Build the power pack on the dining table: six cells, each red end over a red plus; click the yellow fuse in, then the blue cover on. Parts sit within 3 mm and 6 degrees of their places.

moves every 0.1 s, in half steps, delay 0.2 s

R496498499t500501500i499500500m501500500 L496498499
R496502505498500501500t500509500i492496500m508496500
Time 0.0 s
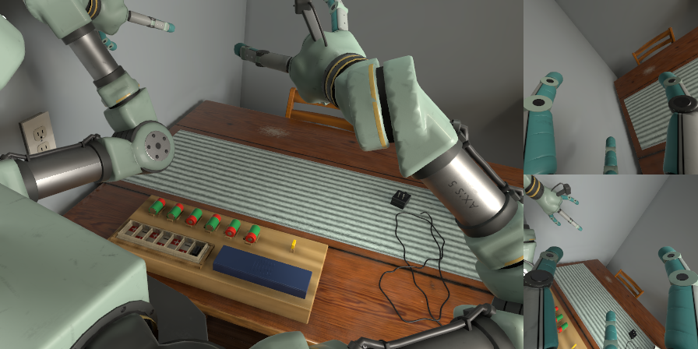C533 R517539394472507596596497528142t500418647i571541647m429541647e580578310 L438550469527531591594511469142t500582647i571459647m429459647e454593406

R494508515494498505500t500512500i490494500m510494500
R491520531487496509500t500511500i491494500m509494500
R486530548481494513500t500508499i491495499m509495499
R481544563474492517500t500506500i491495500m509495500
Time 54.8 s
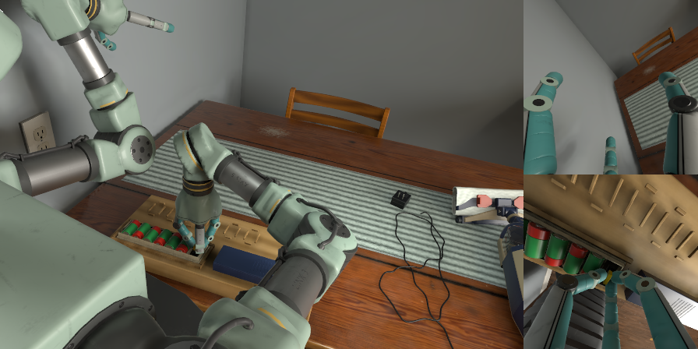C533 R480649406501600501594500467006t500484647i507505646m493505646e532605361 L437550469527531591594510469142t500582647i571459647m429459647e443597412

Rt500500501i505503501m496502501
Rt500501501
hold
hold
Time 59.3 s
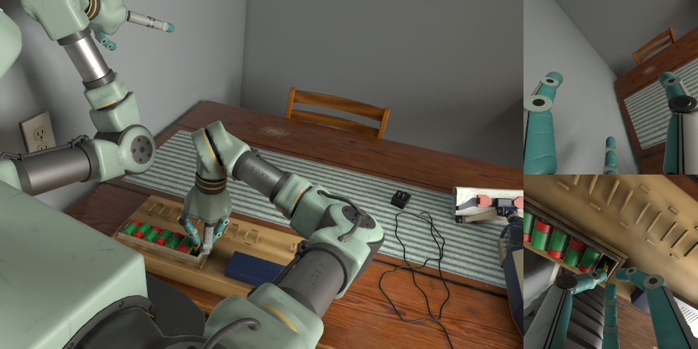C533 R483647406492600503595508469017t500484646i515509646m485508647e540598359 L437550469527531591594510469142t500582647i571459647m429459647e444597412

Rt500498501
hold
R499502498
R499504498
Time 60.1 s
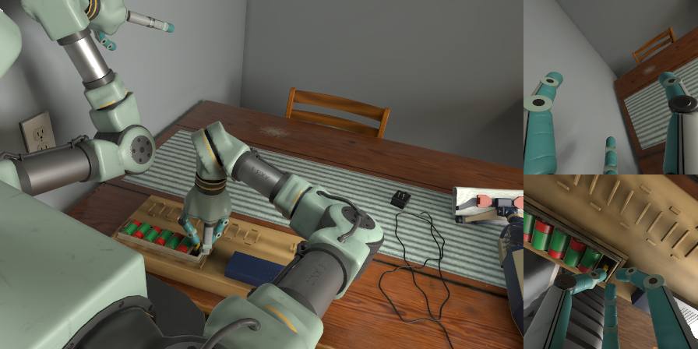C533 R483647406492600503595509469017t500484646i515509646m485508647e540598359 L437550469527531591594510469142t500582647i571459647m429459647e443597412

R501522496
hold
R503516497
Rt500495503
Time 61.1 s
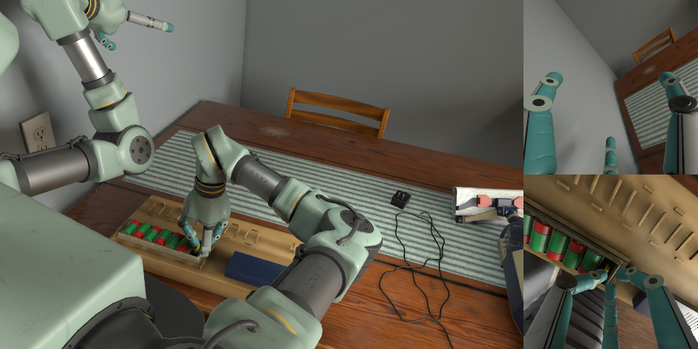C533 R482648406491600503595509469016t500485646i515509646m485508647e540599359 L437550469527531591594510469142t500582647i571459647m429459647e443598412

R504458495500500500500t500487500i511506501m489506500
R511464493501500502500t500483498i518510500m482510500
R524472488504500514500t500479498i522513500m478513500
R541474483508500528500t500484499i518510500m482511500
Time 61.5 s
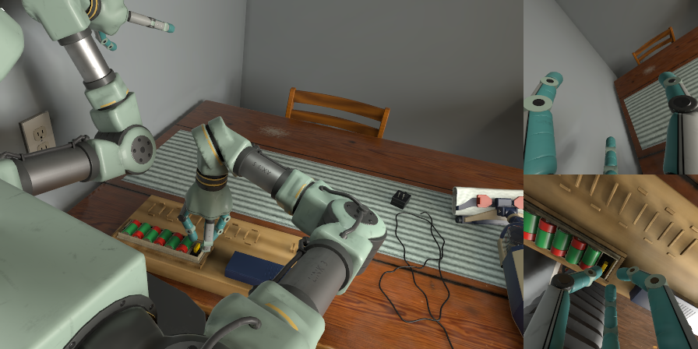C533 R483644405492600503595508469028t500474649i518510646m482510646e541595359 L437550469527531591594510469142t500582647i571459647m429459647e444597412

R554476479512500537500e576552427
R564480475513500541500m495503500e576562414
R566486474515500542500
R566490474514500544500
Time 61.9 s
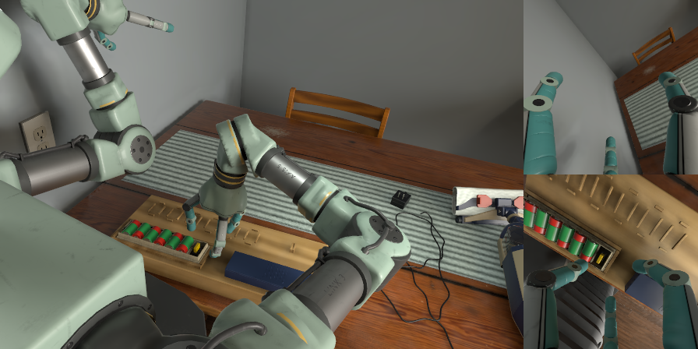C533 R489639403479597507593522470075t500454647i539523647m461523647e550598352 L437550469527531591594510469142t500582647i571459647m429459647e444597412

R566496476514500544500
R566498476512500543500
R566502476513500541500
R564504475513500541500
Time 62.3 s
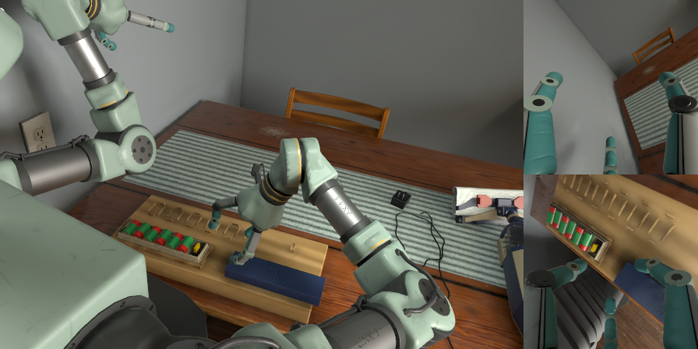C533 R500637399454587515583549473078t500453647i541523647m459524647e562610334 L437550469527531591594511469142t500582647i571459647m429459647e444597412

R564510475515500542500
R561514476513500541500e507550427
R552518478511500533500
R541520483506500521500
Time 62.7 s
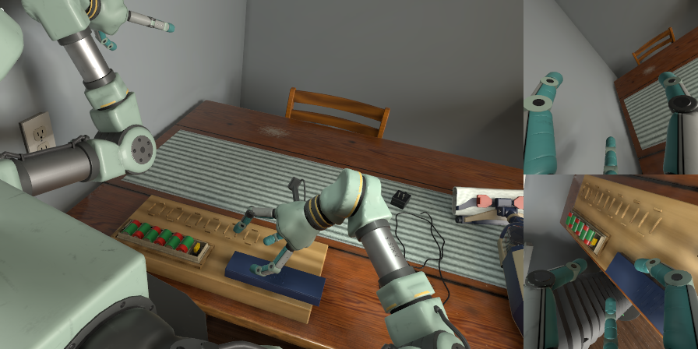C533 R511637395433571522567571478078t500453647i541523647m459524647e567619318 L438550469527531591594511469142t500582647i571459647m429459647e443597412

R524520490503500509500
R510516495
R501508496
R499502498
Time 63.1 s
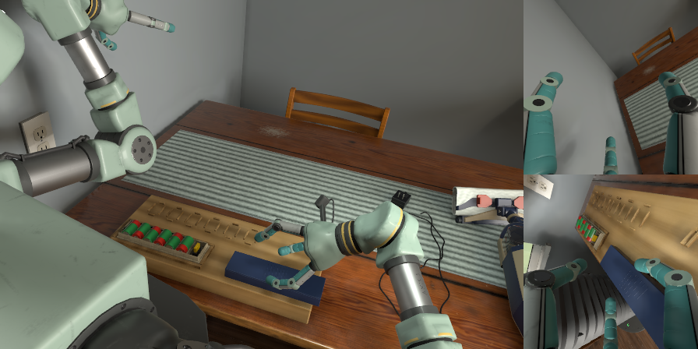C533 R519641392423558525555581482078t500453647i541523647m459524647e567624309 L438550469527531591594511469142t500582647i571459647m429459647e444597412

hold
hold
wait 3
R496498499
hold
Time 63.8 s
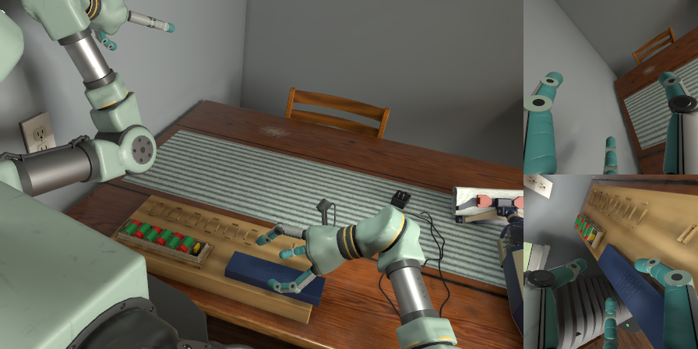C533 R520642392423558525555581482078t500453647i541523647m459524647e567625309 L438550469527531591594511469142t500582647i571459647m429459647e444597412

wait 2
R496514499
R497528497t500501500i499500500m501499500
R497534497t500505499i494497499m506497499
R499524498t500501500i499500500m501500500
R498512499
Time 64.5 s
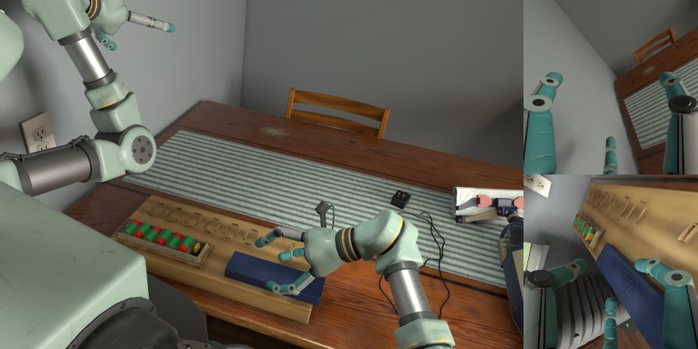C533 R519645392422558525555581482078t500453647i541523647m459523647e567626308 L438550469527531591594511469142t500582647i571459647m429459647e444597412

R498504499t500499500i501501500m498501500
hold
Rt500504500i496498500m504498500
Rt500505500i496497500m509495500
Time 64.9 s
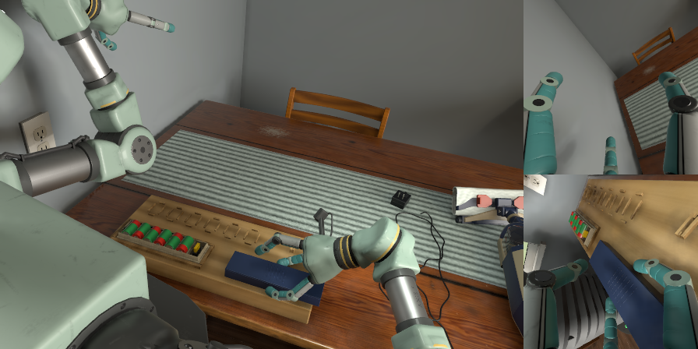C533 R519648392422558525555582482075t500454647i539523647m461523647e566627308 L438550469527531591594511469142t500582647i571459647m429459647e444597412

Rt500505500i496497500m504497500
Rt500505500i496497500m504497500
Rt500505500i499500500m499500500
Rt500503499i495498499m505497499
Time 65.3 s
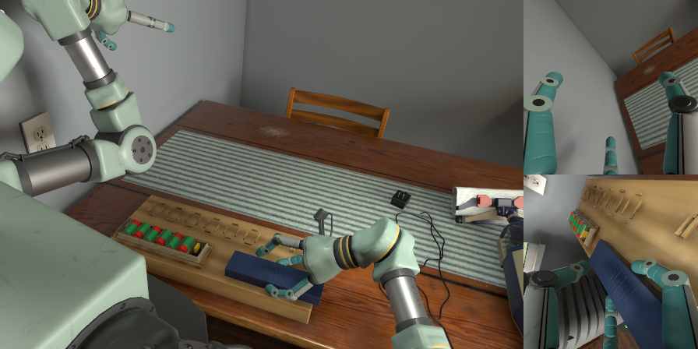C533 R519648392423558525555581482066t500459647i537521647m465520647e566627308 L438550469527531591594511469142t500582647i571459647m429459647e444597412

Rt500511497i484491495m517491495
Rt500519494i473485490m528484489
Rt500519493i471485488m530485487
Rt500492503i497502501m501503501
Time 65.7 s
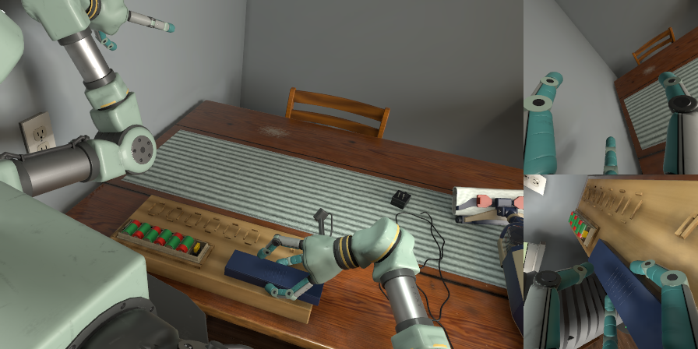C533 R519648392423558525555581482059t500465646i535519646m466517646e566627308 L438550469527531591594511469142t500582647i571459647m429459647e444597412

Ri496507502m502510502
R499492498i495508502m502511502
R499484498i494504500
R498464499i493502499m505503500
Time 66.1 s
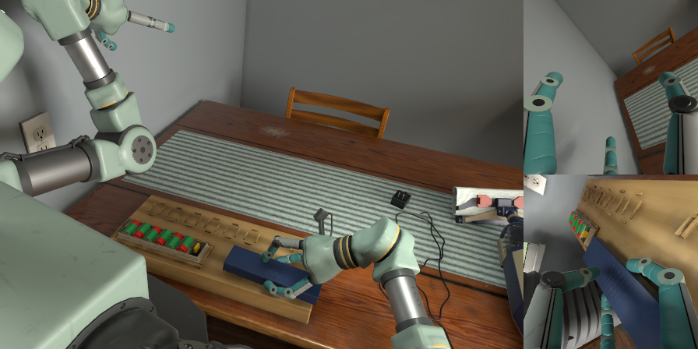C533 R519648392423558525555581482055t500470646i535515647m466515647e566627308 L438550469527531591594511469142t500582647i571459647m429459647e444597412

R496450499i493501499m506501499
R486450504i492500499m508500499
R471460508i492498499m508499499
R442470518i492498498m509498498
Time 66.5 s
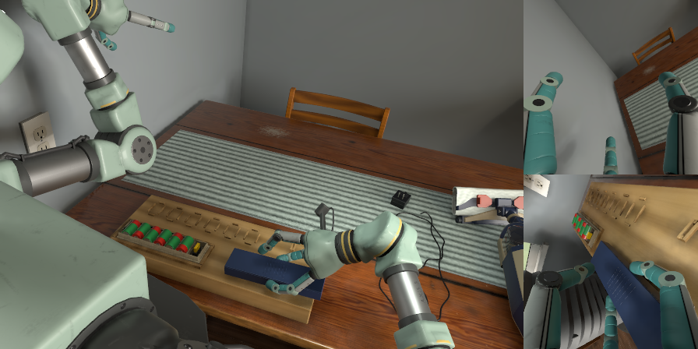C533 R519644392423558525555581482061t500465647i534521648m465521648e567625308 L438550469527531591594511469142t500582647i571459647m429459647e444597412

R419476526i491497498m510497498e469516549
R400482533i490496498m511496498
R392486535i490496498m511495498
R387490535i489496497m512495497
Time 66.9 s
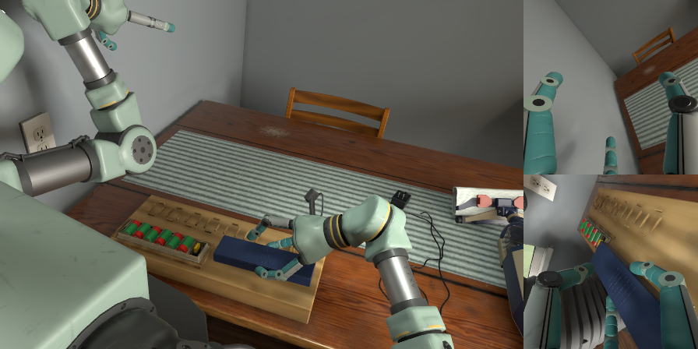C533 R511638395423558525555581482061t500465647i534520648m465521647e565625313 L438550469527531591594511469142t500582647i571459647m429459647e443597412

R387492537m512495497
R387496535i488497497m513496497
R387498537i487497497m514497497e433520565
R387500535
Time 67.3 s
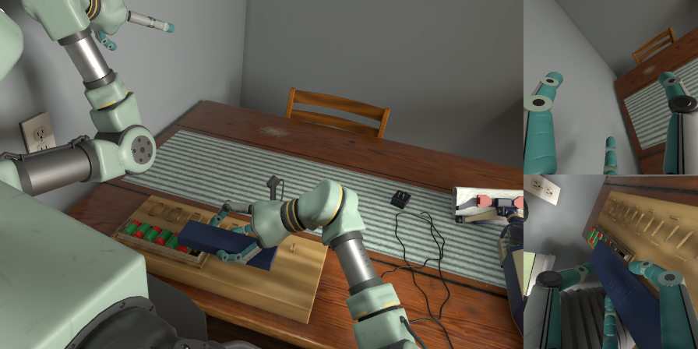C533 R492636402423558525555581482059t500465647i534518647m466518647e557628325 L437550469527531591594511469142t500582647i571459647m429459647e443597412

R389504536i486497497m515497497
R399504532i486498496m515497496
R412506528i485498496m516497496
R436508519
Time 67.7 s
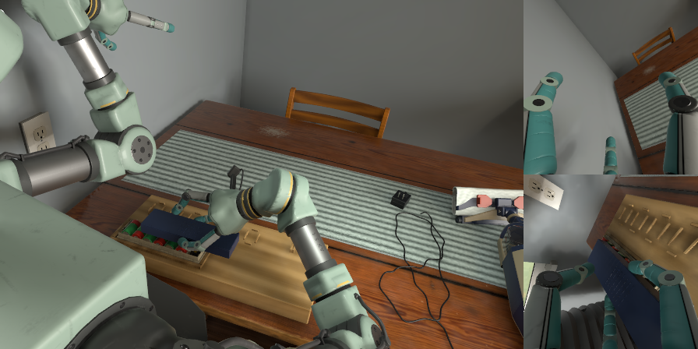C533 R472637409422558525555581482058t500465647i534518647m466518647e545631336 L437550469527531591594511469142t500582647i571459647m429459647e444597412

R457508510i484497496m517497496
R480504504
Ri483497496m518497496
Ri482497496
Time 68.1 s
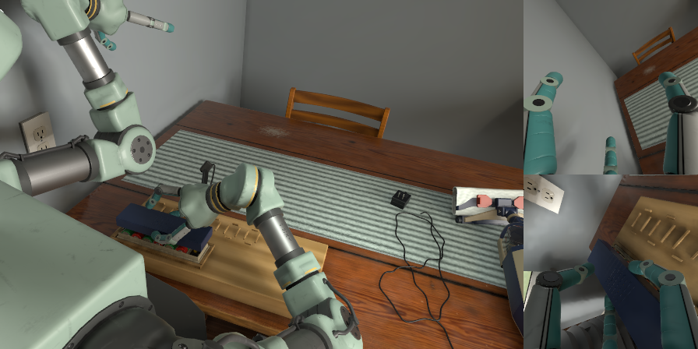C533 R459639413423558525555581482058t500465647i534518647m466518647e536632343 L437550469527531591594510469142t500582647i571459647m429459647e444597412

Rm519497495
Ri481497495
Rm520497495
Ri480497495
R501498496m521497495
R503498497i479497495m521497494
Rm522497494
Ri478497494
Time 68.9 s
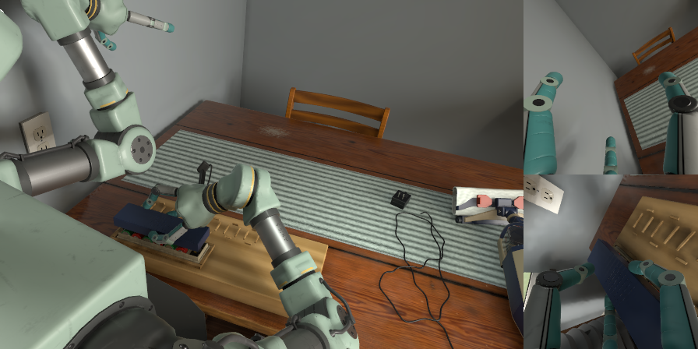C533 R458639414423558525555581482058t500465647i534518647m467518647e536633343 L437550469527531591594510469142t500582647i571459647m429459647e444597412

Rm523497494
Ri477497494
Ri476497494
R499502496m524497493
R499514496i475497494
R501522496i475496493m525497493
R501524498i474496493e490516491
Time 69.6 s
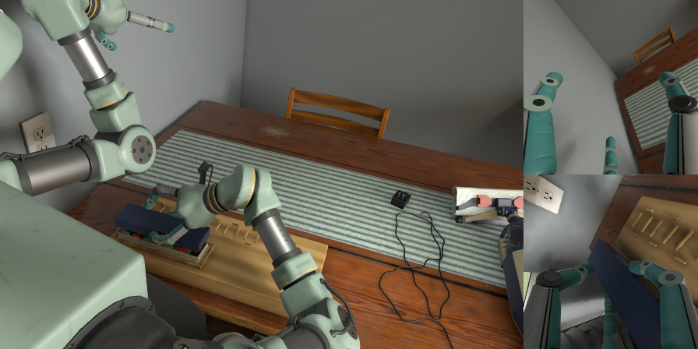C533 R458639414423558525555581482058t500465647i534518647m467518647e536633343 L437550469527531591594510469142t500582647i571459647m429459647e444597412

R501520498m526496493
R499518498i473496492m526496492
R499514498
R501510498m527496492
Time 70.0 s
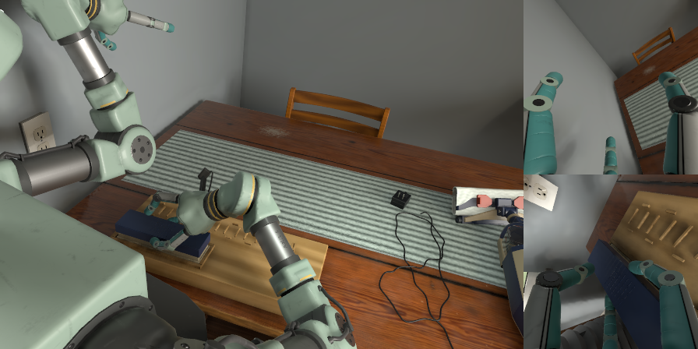C533 R458644413423558525555581482058t500465647i534518647m467518647e535635341 L437550469527531591594510469142t500582647i571459647m429459647e444597412

R501506498i472496492
Ri472496491m528496491
R499500496i471495491
hold
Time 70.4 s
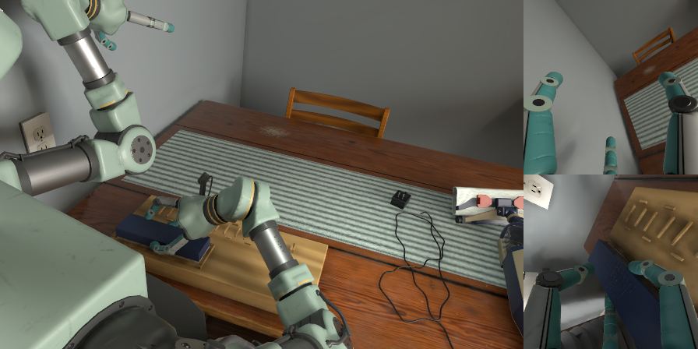C533 R458646413423558525555581482058t500465647i534518647m467518647e534636340 L437550469527531591594510469142t500582647i571459647m429459647e443597412

Rm529496491
Ri470495490
Rm530496491
Ri469495490m530496490
Rt500491500i476500492m523500493
Rt500488500i480502493m519503494
Ri481503494m517504495
R501498498t500495500i482503494m515504495
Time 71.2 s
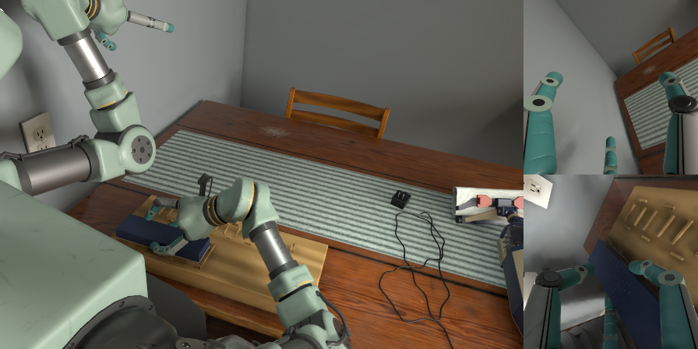C533 R458647413423558525555581482059t500463647i534518647m467518647e534637340 L437550469527531591594510469142t500582647i571459647m429459647e444597412

Ri483503495m514504496
Ri484503496m512504496
Ri486503497m511505497
Ri487504497m510505498
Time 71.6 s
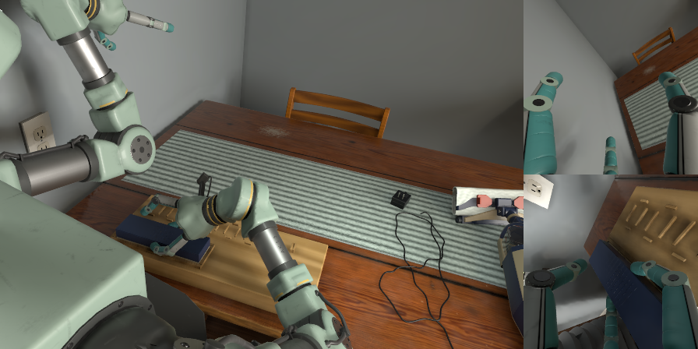C533 R458646413422558525555582482069t500453647i534521645m467521645e534636340 L437550469527531591594510469142t500582647i571459647m429459647e443597412

Ri488504497m509505498
Ri490504498m507505499
Ri491504498m506505499
Ri492504499m505505500
Ri493504499m503505500
Ri494504500m502505500
Ri496505500m501505500
Ri497505500m500504500
Ri498504500m500504500
Ri499504500m500503500
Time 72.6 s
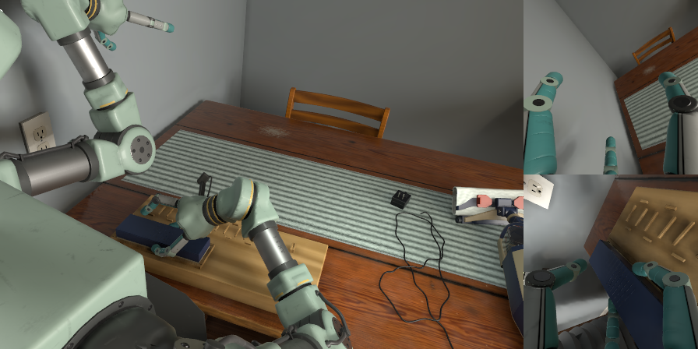C533 R458646414422558525555582482073t500453647i535524646m465526646e534636340 L437550469527531591594510469142t500582647i571459647m429459647e443597412

Ri500503500m499503500
Ri500503500m499501500
R501492498i501502500m498500500
R501484498i501502500m497500501
R501474498i501501500m495496501
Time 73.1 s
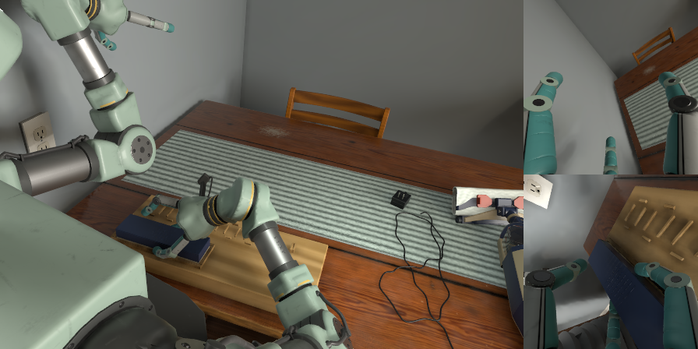C533 R458647413423558525555581482076t500453647i536527646m464529646e534636340 L437550469527531591594510469142t500582647i571459647m429459647e444597412

R501468498i504496501m496495501
R501470498m498496500
Ri503496500
hold
